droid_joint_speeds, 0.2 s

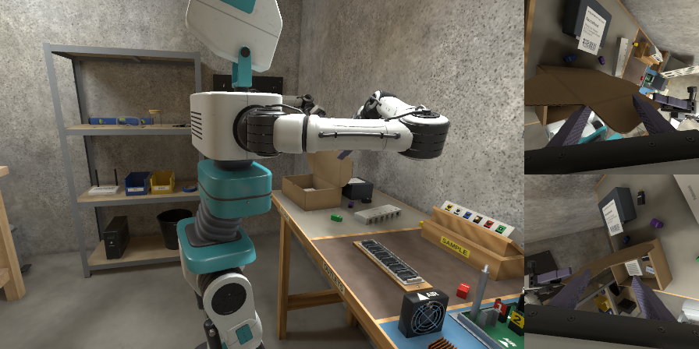R joints 90 38 -78 100 -71 55 -85, 494 28 263, 13 76 -64, -54 -49 -69, 85. L joints 110 47 -115 60 -24 90 -154, 529 227 262, -14 -75 -65, 34 -65 68, 86. Torso joints 395. Base. Camera -199 -785 422, 39 88 -26, 92 -40 2

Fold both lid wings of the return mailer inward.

[0.12, -0.19, -0.04, -0.09, -0.13, 0.20, -0.34, 0.33, 0.05, 0.02, 0.08, 0.20, -0.23, -0.11, -0.38, 0.33, 0.000, 0.000, 0.000, 0.00]
